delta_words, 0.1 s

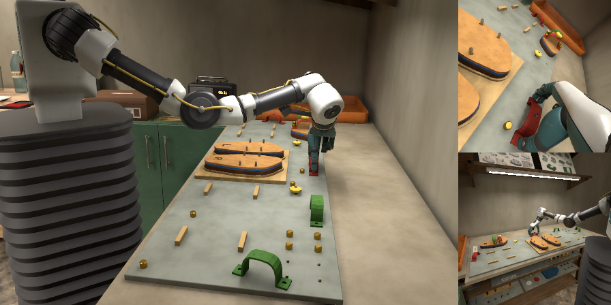R 244 392 1041, 0 100 -1, 19 1 98, 76, tips 15 1 125, 23 93 125, 6 92 125, -10 40 66, -21 39 60. Base. Camera 429, 0 33 94, 100 1 0

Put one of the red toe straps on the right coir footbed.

R right 0 close 5t500504500i500495500m500495500r500500500l500500500 B500500500
